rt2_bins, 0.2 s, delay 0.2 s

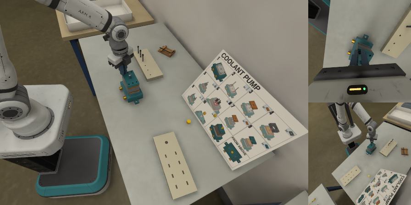R 453 205 126, 1 2 -100, 68 73 2, 9. Base. Camera 526 -362 693, 9 56 -83, 100 -8 5

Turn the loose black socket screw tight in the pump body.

0 128 128 128 128 128 125 205 128 128 128
